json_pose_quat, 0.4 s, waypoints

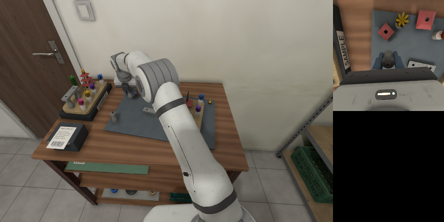R 717 319 83, 21 -1 -98, -5 -100 0, 28. Camera 5 147 651, 71 -3 -71, -5 -100 0
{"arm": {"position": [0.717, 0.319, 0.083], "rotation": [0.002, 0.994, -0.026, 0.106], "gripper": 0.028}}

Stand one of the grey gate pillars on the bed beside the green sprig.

{"arm": {"position": [0.646, 0.197, 0.126], "rotation": [0.003, 0.994, -0.026, 0.104], "gripper": 0.000}}
